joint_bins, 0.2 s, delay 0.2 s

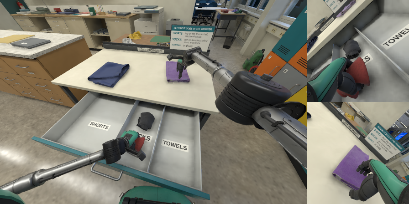R joints 94 -2 -77 13 63 -42 18, 805 -98 855, 13 1 -99, 99 6 13, 60, tips 15 9 124, 20 84 126, 4 85 125, -12 85 121, -27 83 111. L joints 18 55 -53 129 4 -63 61, 375 139 664, -1 0 -100, -99 16 0, 19, tips 16 -28 124, 21 -63 125, 4 -62 125, -13 -57 122, -27 -59 109. Torso joints 188. Base. Head 6 36. Camera 171 9 1233, 68 8 -73, 10 -100 -2

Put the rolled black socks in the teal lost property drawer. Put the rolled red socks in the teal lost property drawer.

128 128 128 128 128 128 128 160 128 128 128 128 128 128 128 128 128 128 128 128 128 128 128 128 127 128 127 128 129 128 48 128 128 128 128 128 128 128 128 128 128 128 128 128 128 128 128 128 128 128 128 128
